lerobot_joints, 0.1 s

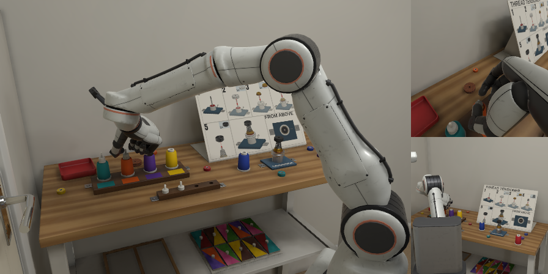R joints -16 25 88 -73 68 124, 785 36 955, 57 3 -82, 4 -100 0, 9, tips 25 45 155, 25 89 157, 9 61 101, -14 58 87, -31 56 80. Torso joints 386. Base. Camera -62 684 1378, 59 -73 -34, -78 -62 -2
{"j1.pos": -16.2, "j2.pos": 24.6, "j3.pos": 88.1, "j4.pos": -73.4, "j5.pos": 67.9, "j6.pos": 124.1, "grip.pos": 7, "thumb_x.pos": 24.9, "thumb_y.pos": 44.7, "thumb_z.pos": 154.5, "index_x.pos": 24.7, "index_y.pos": 88.8, "index_z.pos": 156.9, "middle_x.pos": 9.3, "middle_y.pos": 61.2, "middle_z.pos": 100.8, "ring_x.pos": -14.1, "ring_y.pos": 57.9, "ring_z.pos": 86.9, "little_x.pos": -30.8, "little_y.pos": 55.9, "little_z.pos": 79.7, "t1.pos": 385.9, "forward.pos": 0.0, "left.pos": 0.0, "turn_left.pos": 0.0}

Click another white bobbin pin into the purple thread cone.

{"j1.pos": -16.3, "j2.pos": 20.4, "j3.pos": 91.7, "j4.pos": -73.2, "j5.pos": 68.1, "j6.pos": 123.2, "grip.pos": 7, "thumb_x.pos": 25.0, "thumb_y.pos": 45.0, "thumb_z.pos": 154.6, "index_x.pos": 24.4, "index_y.pos": 88.7, "index_z.pos": 156.8, "middle_x.pos": 8.5, "middle_y.pos": 61.9, "middle_z.pos": 103.9, "ring_x.pos": -14.1, "ring_y.pos": 56.9, "ring_z.pos": 92.9, "little_x.pos": -29.9, "little_y.pos": 55.9, "little_z.pos": 81.7, "t1.pos": 385.9, "forward.pos": 0.0, "left.pos": 0.1, "turn_left.pos": 0.0}
